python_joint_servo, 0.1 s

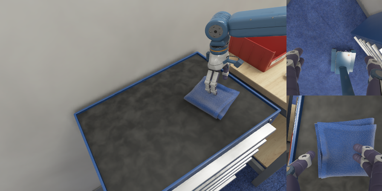R joints 163 79 75 -71 -86 -77, 394 -628 1024, -17 10 -98, 48 88 1, 81, tips 0 -50 145, 12 48 147, -12 48 147. L joints 136 0 57 0 -78 90, 661 224 1215, 1 0 -100, 0 -100 0, 126, tips 0 75 145, 12 -74 147, -12 -74 147. Torso joints 819. Camera 484 -80 1584, 26 -60 -76, -96 -25 -13
right.servo_j([2.839, 1.377, 1.306, -1.244, -1.498, -1.352])
right.gripper.move(0.081)
right.move_thumb(0.000, -0.050, 0.145)
right.move_index(0.012, 0.048, 0.147)
right.move_middle(-0.012, 0.048, 0.147)
left.servo_j([2.376, 0.000, 0.997, 0.001, -1.355, 1.570])
left.gripper.move(0.126)
left.move_thumb(0.000, 0.075, 0.145)
left.move_index(0.012, -0.074, 0.147)
left.move_middle(-0.012, -0.074, 0.147)
torso.move(0.819)

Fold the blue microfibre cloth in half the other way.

right.servo_j([2.848, 1.299, 1.339, -1.221, -1.586, -1.301])
right.gripper.move(0.080)
right.move_middle(-0.012, 0.049, 0.146)
left.servo_j([2.375, 0.002, 0.995, 0.000, -1.356, 1.568])
